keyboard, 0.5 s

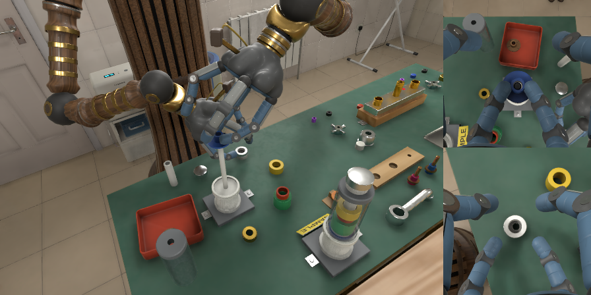R -4 527 615, 67 74 8, -43 47 -77, 70, tips 0 -45 179, 45 0 179, 0 45 179, -45 0 179. L -44 336 432, -62 71 -33, -78 -49 39, 75, tips 0 70 179, 70 0 179, 0 -25 181, -26 1 181. Base. Camera 601, -7 67 74, 100 10 0

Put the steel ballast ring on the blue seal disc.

R> d13 f16 w5 i1 x1 L> f19 x17 middle 3 3 -2 ring 4 -1 -2
